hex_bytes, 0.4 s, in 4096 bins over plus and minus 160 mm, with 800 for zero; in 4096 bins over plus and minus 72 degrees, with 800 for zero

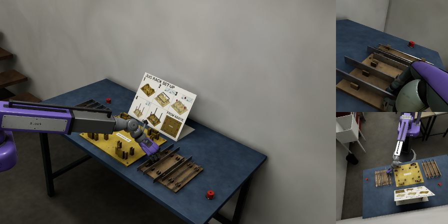R 31 1080 1375, 24 92 30, 77 0 -63, 7, tips 15 37 122, 21 60 122, 4 58 123, -12 58 120, -28 67 108. Base. Camera 1105, 4 50 86, 100 -9 0

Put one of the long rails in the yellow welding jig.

800800800800800800FFF7F58337FF8007D27F78007B6801800800800808818800800800800
